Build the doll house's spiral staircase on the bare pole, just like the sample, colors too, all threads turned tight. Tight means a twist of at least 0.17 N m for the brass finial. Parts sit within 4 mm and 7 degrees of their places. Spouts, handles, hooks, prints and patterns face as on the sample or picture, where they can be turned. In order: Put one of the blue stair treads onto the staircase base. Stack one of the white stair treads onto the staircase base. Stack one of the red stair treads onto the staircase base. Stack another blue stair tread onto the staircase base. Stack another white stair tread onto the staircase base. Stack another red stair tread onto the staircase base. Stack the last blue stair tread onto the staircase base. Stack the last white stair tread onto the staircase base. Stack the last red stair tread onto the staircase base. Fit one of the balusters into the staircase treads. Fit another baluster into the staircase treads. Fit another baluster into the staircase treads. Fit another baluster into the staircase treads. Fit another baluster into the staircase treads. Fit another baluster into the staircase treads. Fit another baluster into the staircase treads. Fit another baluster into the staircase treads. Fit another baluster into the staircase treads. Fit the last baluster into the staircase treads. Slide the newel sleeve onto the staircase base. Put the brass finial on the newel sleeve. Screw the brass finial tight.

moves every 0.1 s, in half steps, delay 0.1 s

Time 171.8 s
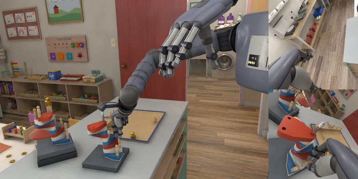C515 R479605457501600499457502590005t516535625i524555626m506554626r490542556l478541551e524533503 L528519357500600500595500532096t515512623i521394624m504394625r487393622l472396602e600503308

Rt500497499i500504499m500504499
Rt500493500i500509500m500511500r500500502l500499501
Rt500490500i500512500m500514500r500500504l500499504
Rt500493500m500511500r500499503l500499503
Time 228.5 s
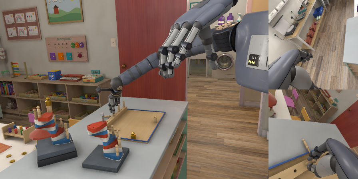C515 R463617560500600501469499595004t515536624i524553625m506556625r490540566l479539559e543532542 L528519357500600500595500532096t515512623i521394624m504394625r487393622l472396602e600503308

R499450498t501508498r500500497
R501430491500498500500r500500497l500500498
R502416473t500507498i499496499r500500497l500500498e515458524
R502412454502496499500t500508497r500500497l500500498
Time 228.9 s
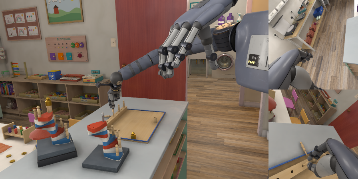C515 R462605558500600501468499595003t515537624i524553625m506556625r490540562l479540556e546526547 L528519357500600500595500532096t515512623i521394624m504394625r487393622l472396602e600502308

R501424430503494501500t500510497i499495499m500495499r500500497l501501498
R499442411503492501500t501511496i499495498m500494498l501501498
R501464400502492499500i499494497r500501497l500501498
R500482393502490499500t501512496m500493497l500500498
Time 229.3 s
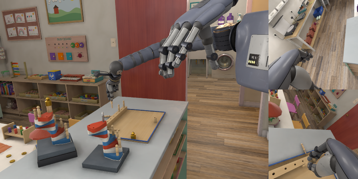C515 R463591545499600502464497593002t515537624i524553625m506556625r490540559l479540554e546522547 L528519357500600500595500532096t515512623i521394624m504394625r487393622l472396602e600502308

R501494391503490501500i498494498l500500498e472502470
R501500391503490501500t500507498i499497500m500495498r499501499l500501499e464502461
R501502391502492499500l500501499
R501500389502492499500r500501499
